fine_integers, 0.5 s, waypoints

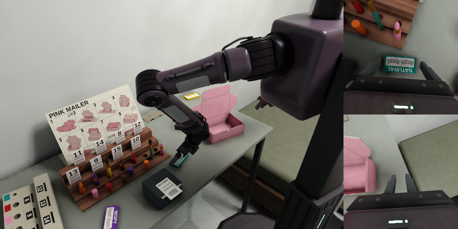R 401 -229 900, 53 -2 -85, -4 -100 0, 26. L 353 302 817, 43 24 -87, 49 -87 0, 110. Base. Camera -391 720 1606, 74 -38 -55, -46 -89 -1
40050,-22924,90047,30119,-556,8592,2589,35348,30241,81675,-28209,-7457,-7388,10988,0,0,0

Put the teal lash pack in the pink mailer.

40040,-22941,90041,30121,-560,8600,2589,35463,30344,79740,-28225,-7453,-7399,10988,-1,1,2
